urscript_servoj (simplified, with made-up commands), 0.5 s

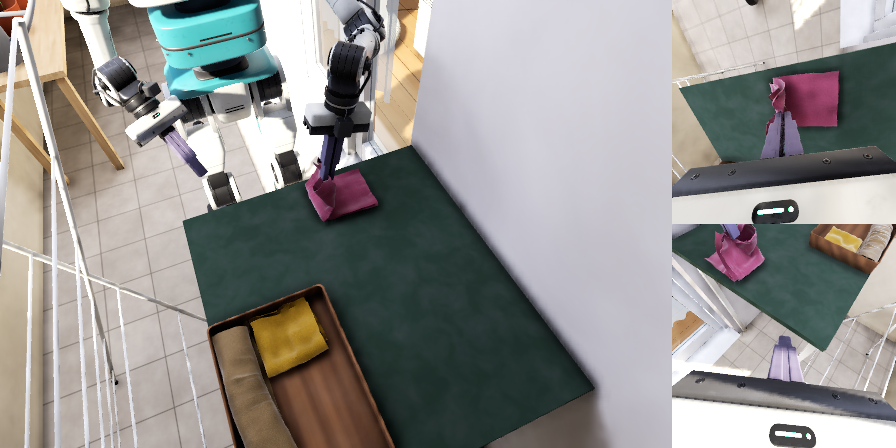R joints -6 11 -7 137 23 -91 -8, 413 -142 71, 54 35 -77, 49 -87 -5, 0. L joints 53 20 -38 80 54 -100 -145, 563 124 93, 10 -25 -96, 5 97 -25, 4. Torso joints 377. Base. Camera 1157 -74 784, -54 19 -82, 38 92 -3
right: servoj([-0.1037, 0.1866, -0.1236, 2.3930, 0.4027, -1.5811, -0.1479])
right: rq_move(255)
left: servoj([0.9245, 0.3486, -0.6692, 1.4008, 0.9486, -1.7441, -2.5345])
left: rq_move(248)
set_torso([0.377])
set_base([0.000, 0.000, 0.0000])

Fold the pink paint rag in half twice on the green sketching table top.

left: servoj([0.8720, 0.4036, -0.6499, 1.3950, 0.9651, -1.6902, -2.5980])
left: rq_move(243)
